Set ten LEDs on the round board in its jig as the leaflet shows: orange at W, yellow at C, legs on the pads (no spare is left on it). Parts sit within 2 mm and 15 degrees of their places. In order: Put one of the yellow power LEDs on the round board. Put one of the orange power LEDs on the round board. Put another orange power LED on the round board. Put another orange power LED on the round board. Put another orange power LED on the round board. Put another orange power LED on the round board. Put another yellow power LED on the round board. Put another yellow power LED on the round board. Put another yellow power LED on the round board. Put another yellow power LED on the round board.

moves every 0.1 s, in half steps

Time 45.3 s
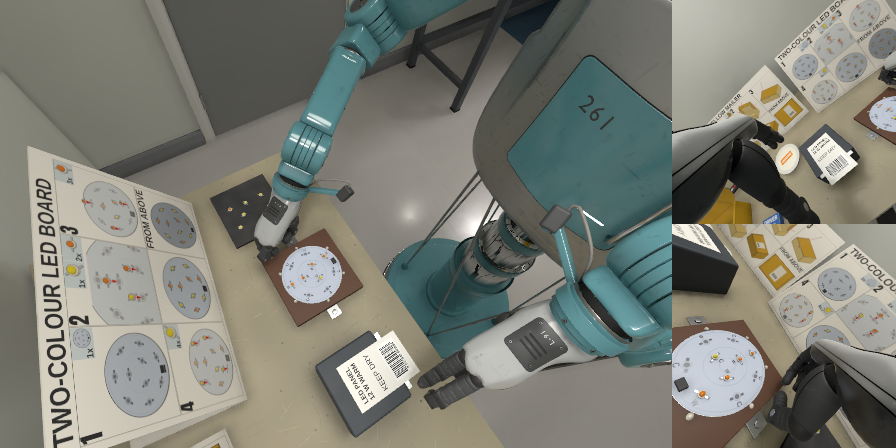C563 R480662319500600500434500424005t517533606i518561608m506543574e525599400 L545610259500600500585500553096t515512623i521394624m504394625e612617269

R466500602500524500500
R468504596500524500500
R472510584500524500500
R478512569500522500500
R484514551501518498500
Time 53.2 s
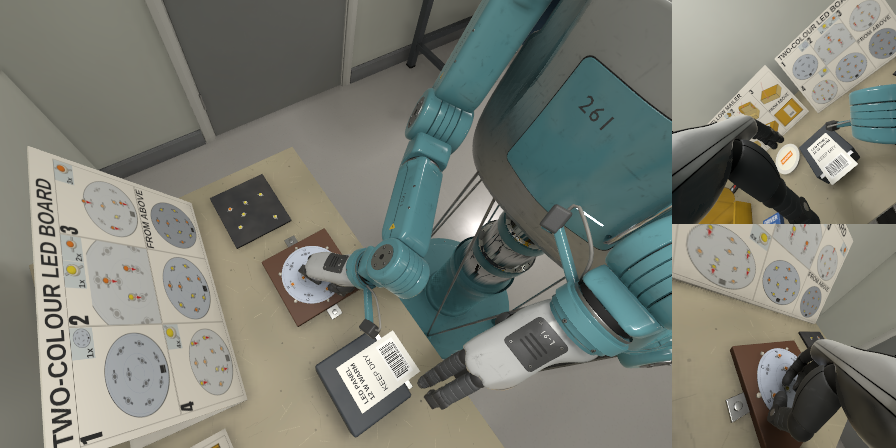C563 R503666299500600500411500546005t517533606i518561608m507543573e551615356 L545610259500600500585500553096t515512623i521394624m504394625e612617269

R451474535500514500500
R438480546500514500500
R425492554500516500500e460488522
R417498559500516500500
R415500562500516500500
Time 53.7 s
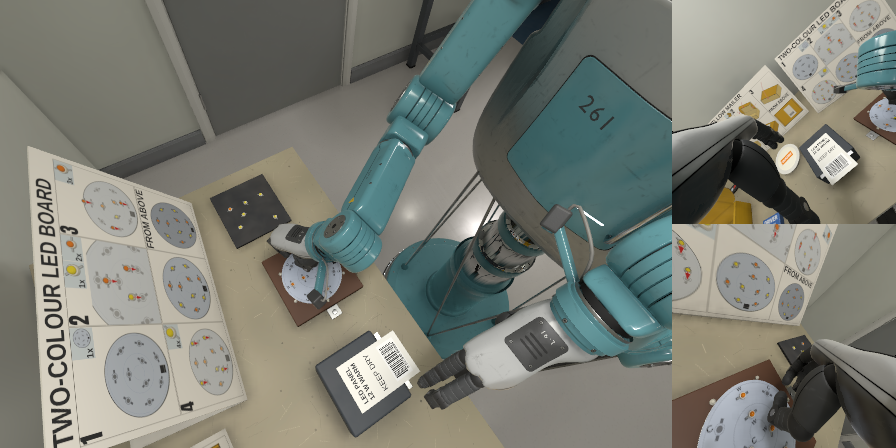C563 R485662311500600500418500557005t517533606i518561608m507543574e542613361 L545610259500600500585500553096t515512623i521394624m504394625e612617269

R415500562500516500500
R415500562502516501500
R421502556500516500500
R430506550500516500500
R445512538499514502500
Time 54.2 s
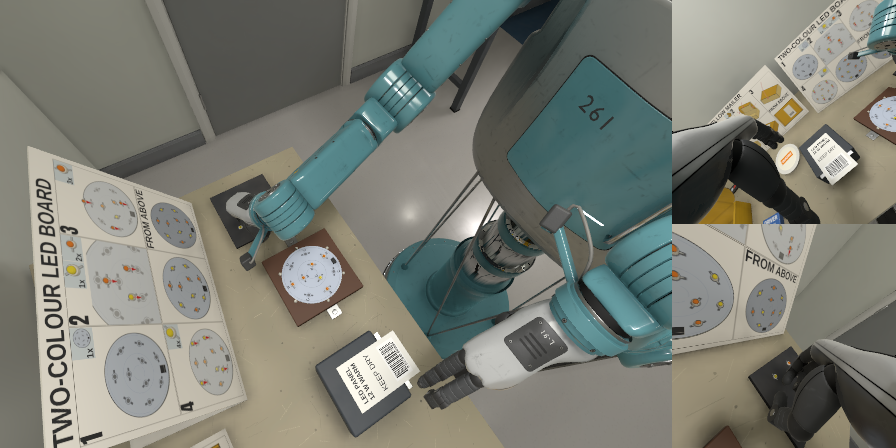C563 R464662326501600500427501569005t517533606i518561608m507543574e532607363 L545610259500600500585500553096t515512623i521394624m504394625e612617269

R460514529501512503500
R474510519
R487504509500502500500
hold
hold
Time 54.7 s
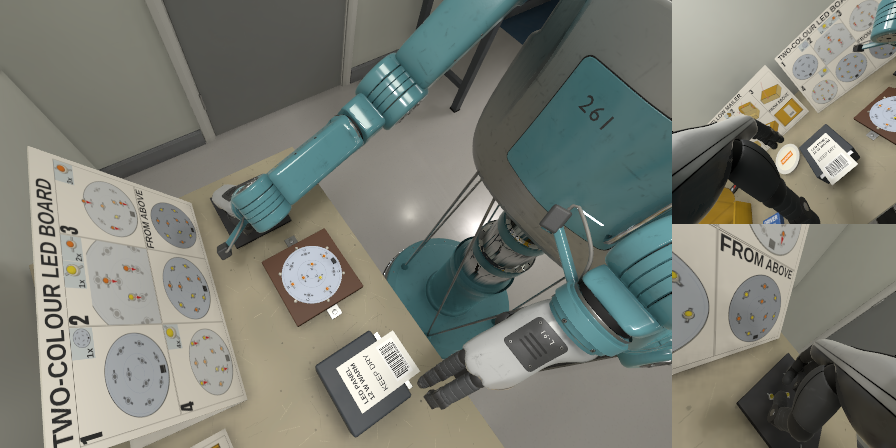C563 R458665331500600500431500573005t517533606i518561608m507543574e529604361 L545610259500600500585500553096t515512623i521394624m504394625e612617269

hold
R500508500500502500500
R500518500
R501522498500502500500
R501520498500502500500
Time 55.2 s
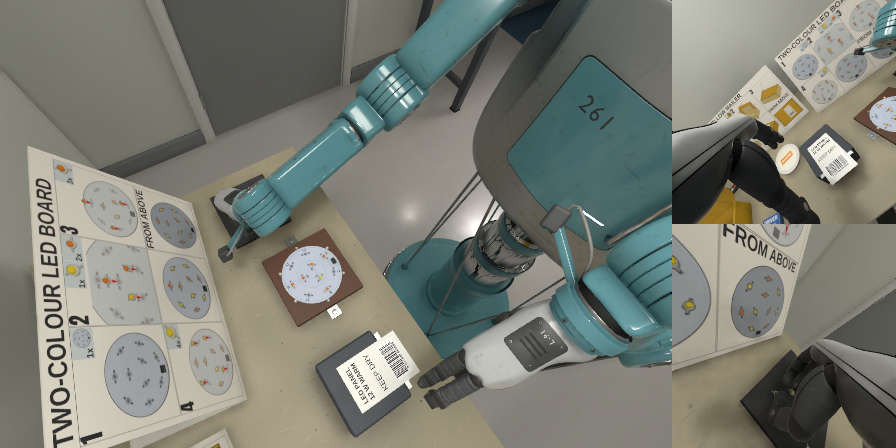C563 R458668331500600500432500574005t517533606i518561608m507543574e529604360 L545610259500600500585500553096t515512623i521394624m504394625e612617269

R500520500
R500518500
R500512500
hold
hold
Rt500502500i500498500
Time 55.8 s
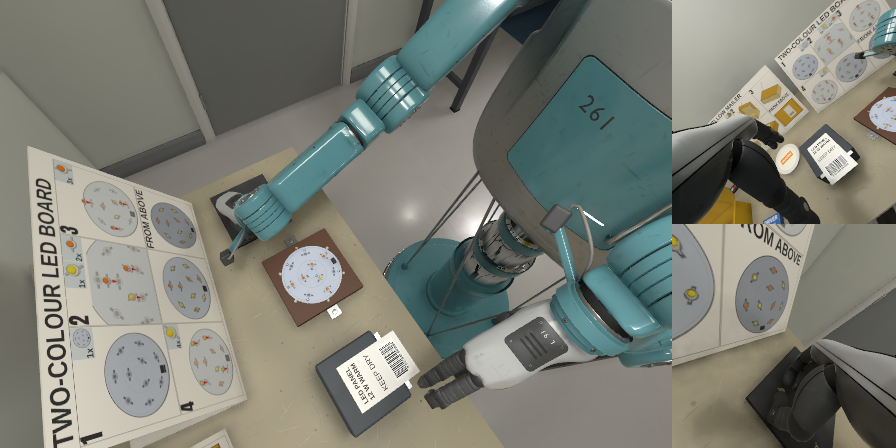C563 R458671331500600500433500574005t517533606i518561607m507543574e529603358 L545610259500600500585500553096t515512623i521394624m504394625e612617269

Rt500505500i500496500
hold
Ri500496500
Ri500496500
Ri500496501
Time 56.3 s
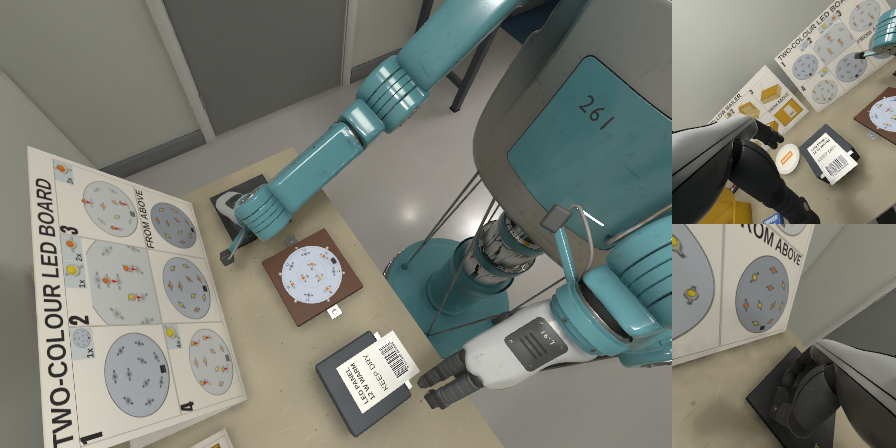C563 R458671331500600500433500574000t517537606i519556607m507543574e529603358 L545610259500600500585500553096t515512623i521394624m504394625e612617269

Rt500497500i500501500
Rt500500499i500499499m500500499
R500502500t501503498i501496498m500500497
R500492500
R501484498m500500497
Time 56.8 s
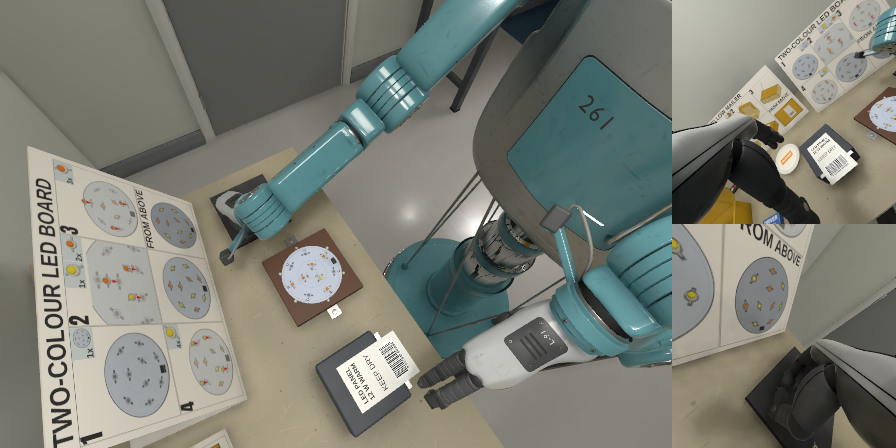C563 R458670330500600500433500574000t518537606i519555607m507544572e529603359 L545610259500600500585500553096t515512623i521394624m504394625e612617269

R513478491500494500500m500500497
R526476481500484500500t500503499i500498499m500500497
R543474470500474500500t500502499m500500497e525528535
R558474461500466500500e528528537
R573480452500464500500e534528531
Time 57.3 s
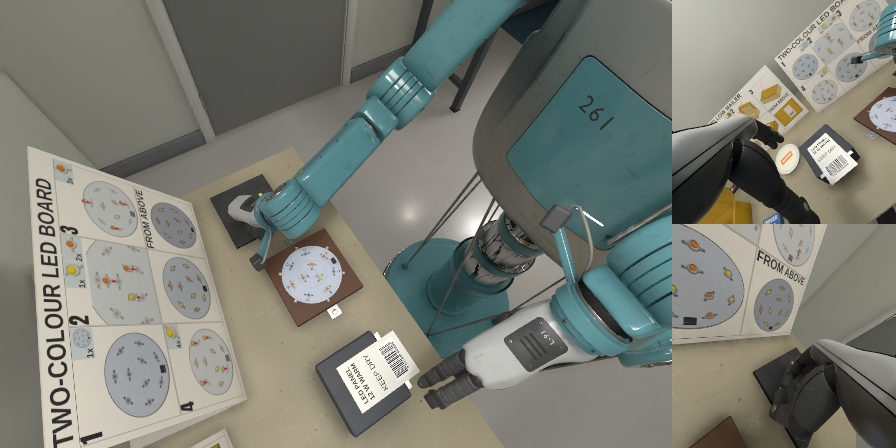C563 R469663323500600500419500558000t518537606i519555608m507544568e534609366 L545610259500600500585500553096t515512623i521394624m504394625e612617269

R580486445500462500500t500503499i501497499m500500499
R577498447500462500500m500501498
R567508455500464500500i501497498
R550514466501472498500t500504498i500496498m500501498
R535514475501478498500t500503499i500497498
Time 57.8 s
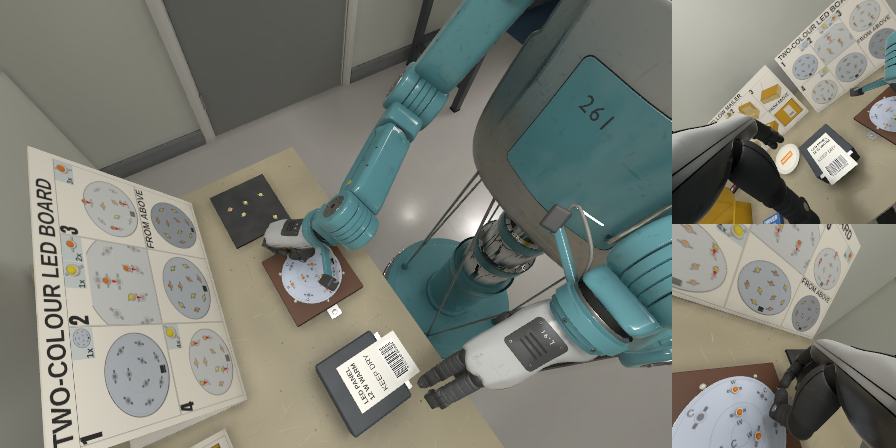C563 R486664312500600501405500531000t518537606i519555608m507545565e542614370 L545610259500600500585500553096t515512623i521394624m504394625e612617269

R519508486498488499500i500498499m500499501
Rt500502499
Rm500499502
hold
hold
R498504496500492500500
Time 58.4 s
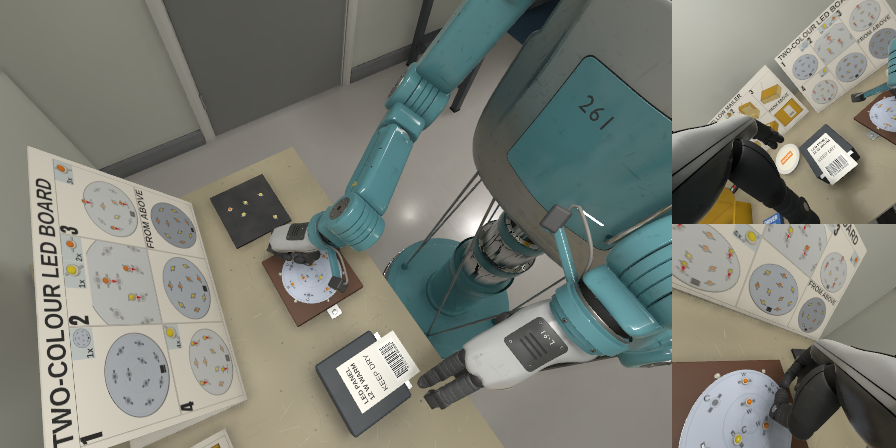C563 R487665311500600500404500528000t518537606i519555608m507544567e543615370 L545610259500600500585500553096t515512623i521394624m504394625e612617269

R494508494500486500500
R491508492500482500500
R491508492500484500500
R496510495500490500500
R499514497
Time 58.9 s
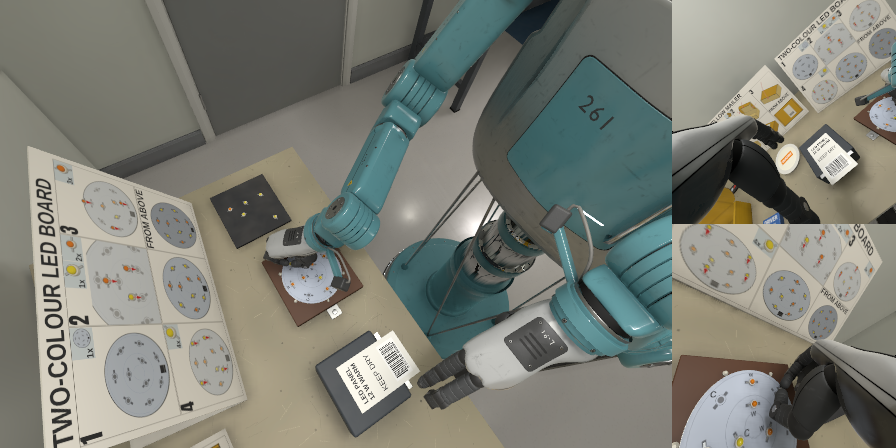C563 R486667309500600500401500516000t518537606i519555608m507544567e542614372 L545610259500600500585500553096t515512623i521394624m504394625e612617269

R501512498
R501510498
hold
hold
hold
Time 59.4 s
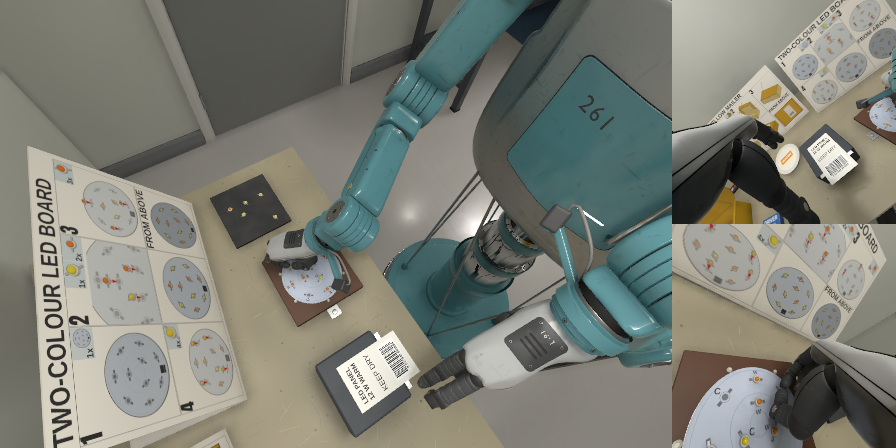C563 R486669309500600500401500516000t518537606i519555608m507544567e542615371 L545610259500600500585500553096t515512623i521394624m504394625e612617269

Rt500501499i500499499
Rt500501500i500499500
Rt500499500i500501500
Rt500498500i500502500
Rt500497500i500503500
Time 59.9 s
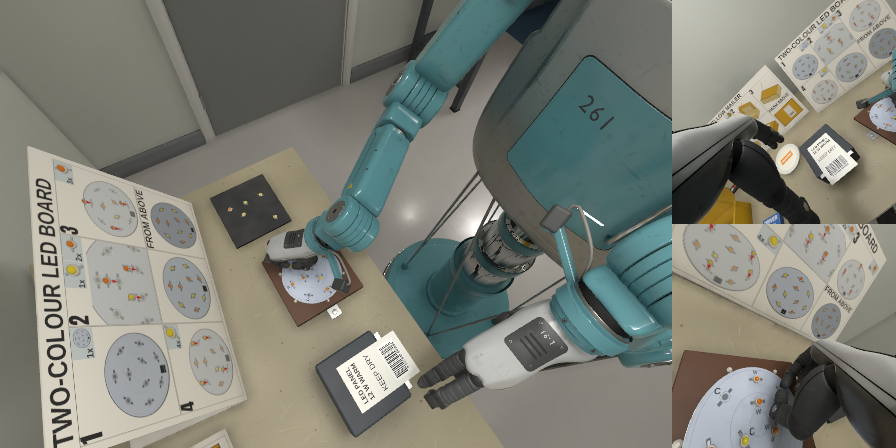C563 R486669309500600500401500516000t518536606i519555608m507544567e542615371 L545610259500600500585500553096t515512623i521394624m504394625e612617269

Rt500496500i499506500m500500502
Rt500498500m500500505
hold
R500496500m500500502
R500488500m499500502
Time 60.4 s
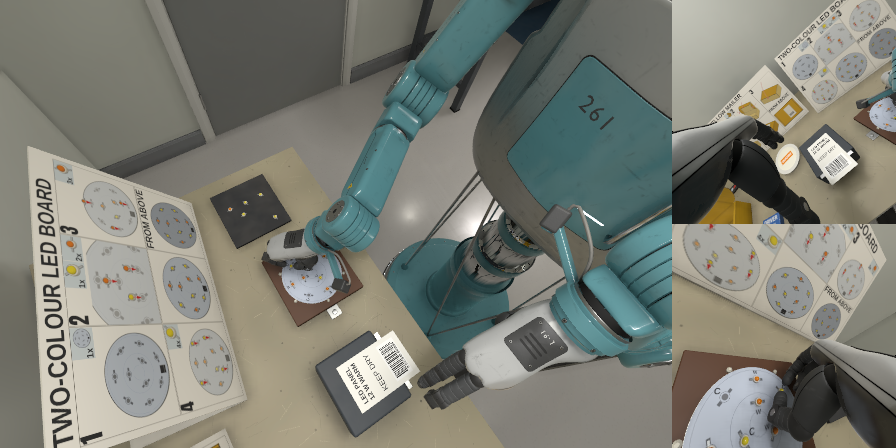C563 R486669309500600500401500516005t517533606i518561608m507543572e542615371 L545610259500600500585500553096t515512623i521394624m504394625e612617269

R497482505500504500500m499500502
R490478512500510500500
R479474522500518500500m500500502e486494500
R471474531500528500500e482492498
R463480540500532500500
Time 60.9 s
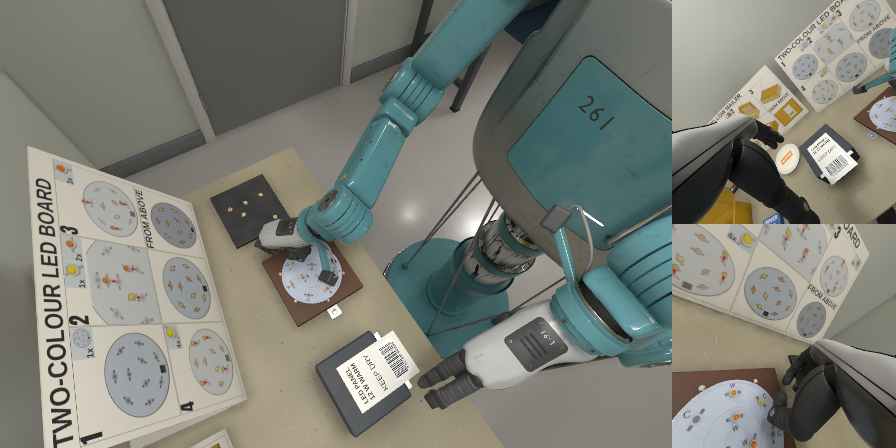C563 R482663313500600500404500528005t517533606i518562608m506543574e540614372 L545610259500600500585500553096t515512623i521394624m504394625e612617269

R455490547500534500500
R451498554502534501500
R451500554502534501500
R451500554500534500500
R449500553500534500500
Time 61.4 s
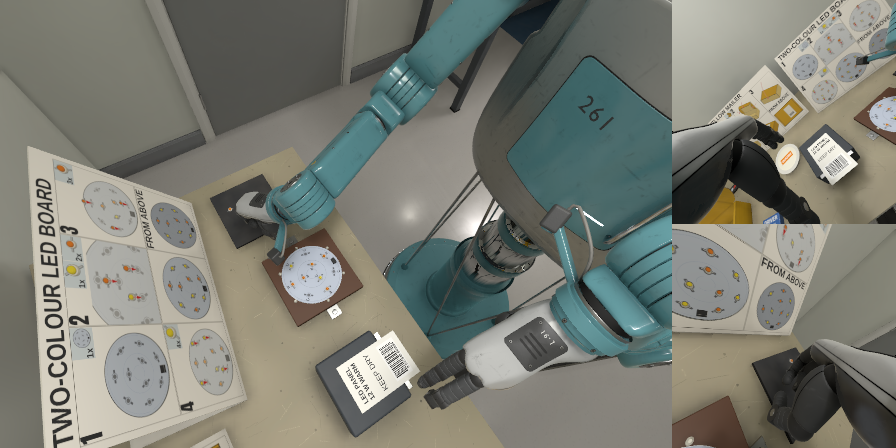C563 R470662327500600500417500556005t517533606i518562608m506543574e536611371 L545610259500600500585500553096t515512623i521394624m504394625e611617269

R453502551500534500500
R459508545502534501500
R467512536502530501500
R477512525500522500500
R485510516500514500500
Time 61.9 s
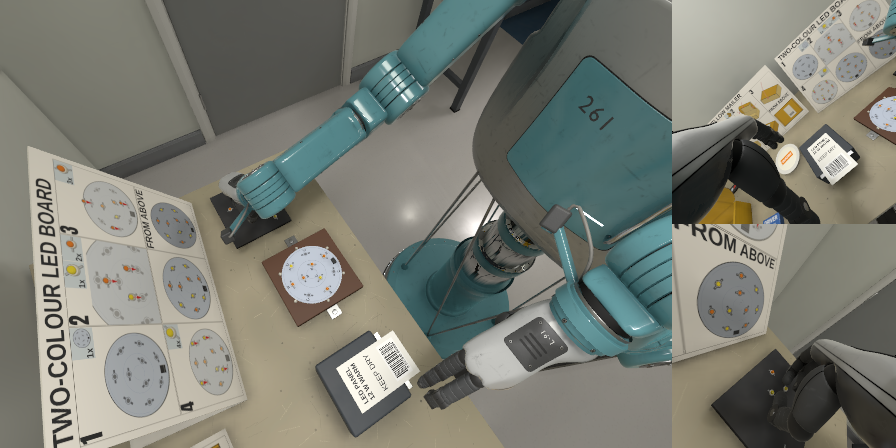C563 R460664337500600500436500577005t517533606i518562608m506543574e531607367 L545610259500600500585500553096t515512623i521394624m504394625e612617269

hold
hold
hold
R500508500
R500518500
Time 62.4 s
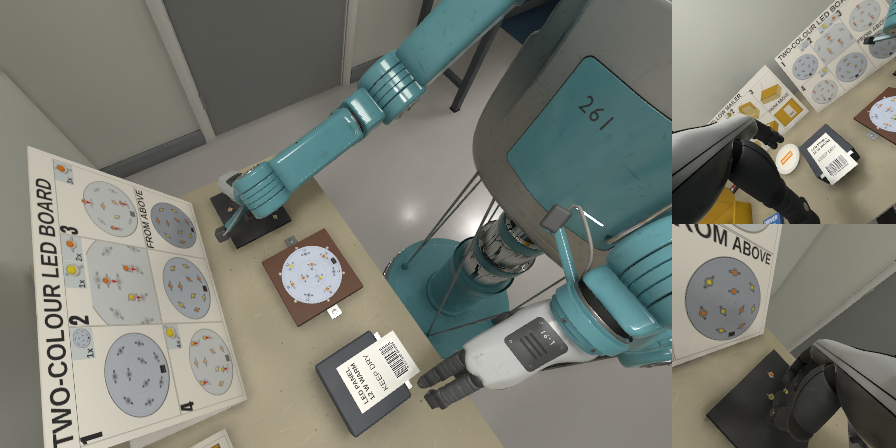C563 R459665338500600500438500578005t517533606i518562608m506543574e530606366 L545610259500600500585500553096t515512623i521394624m504394625e612617269

R500522500
R500522500
R500520500
R500518500
hold
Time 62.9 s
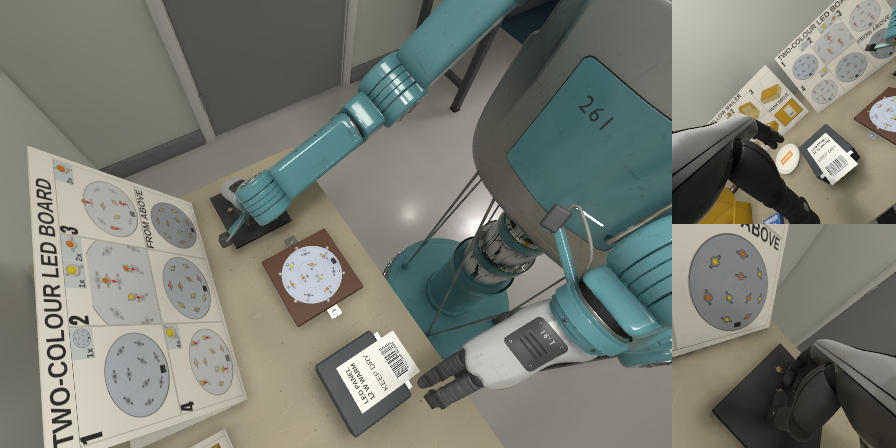C563 R459671338500600500438500578005t517533606i518562608m506543574e530606364 L545610259500600500585500553096t515512623i521394624m504394625e611617269

R501504498
hold
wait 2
Rt500505500i500495500
hold
Rt500504500
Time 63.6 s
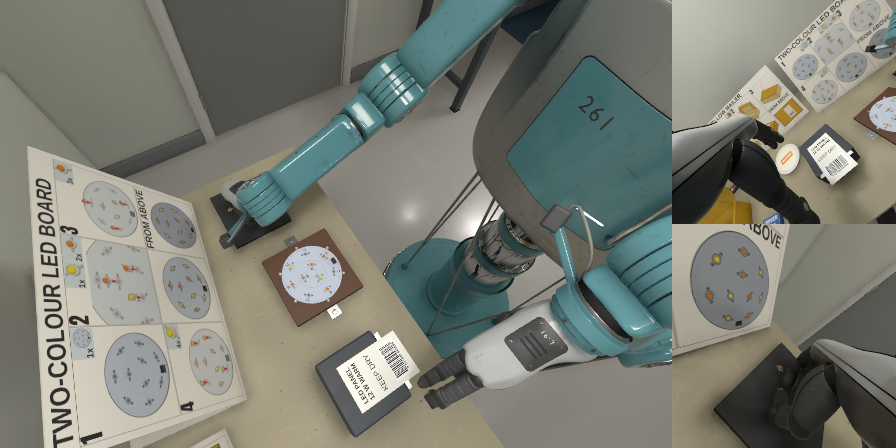C563 R459671338500600500438500578000t517536606i518558608m506543574e530606364 L545610259500600500585500553096t515512623i521394624m504394625e612617269

Ri500495500
hold
Rt500501500i500496500
Rt500499499i500499499
Rt501501498i501498498m500500497
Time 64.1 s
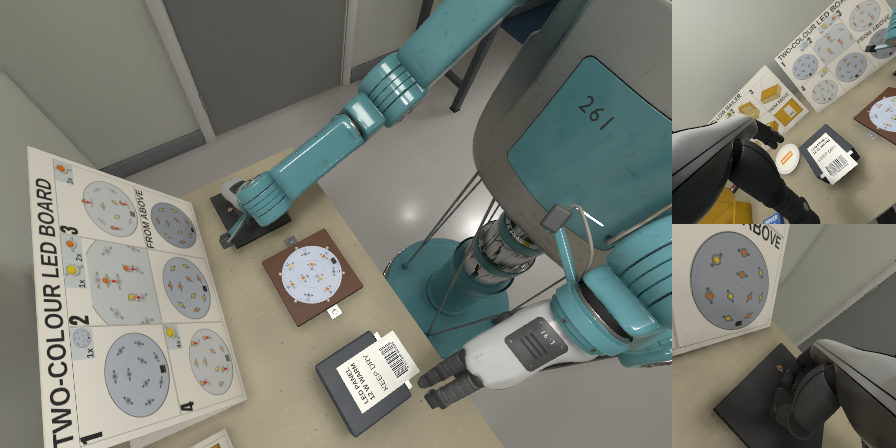C563 R459671338500600500438500578000t517537607i519555608m506543574e530606364 L545610259500600500585500553096t515512623i521394624m504394625e612617269

R500498500
R500490500t500503498i500497499m500500497
R504480498500496500500m500500497
R514476490500490500500m500500497
R529474481500480500500m500500497e517516530
